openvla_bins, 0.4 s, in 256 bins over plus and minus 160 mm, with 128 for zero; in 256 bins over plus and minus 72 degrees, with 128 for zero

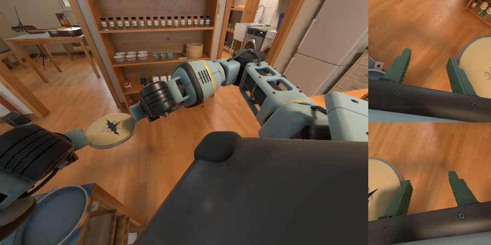R -161 -39 492, -47 9 88, 77 -45 45, 60. L -347 73 377, -51 12 85, 73 -46 51, 59. Base. Head -54 44. Camera 455, 0 -72 -69

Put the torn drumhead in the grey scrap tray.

128 128 128 128 128 128 145 128 128 128 128 128 128 143 135 117 127 128 128
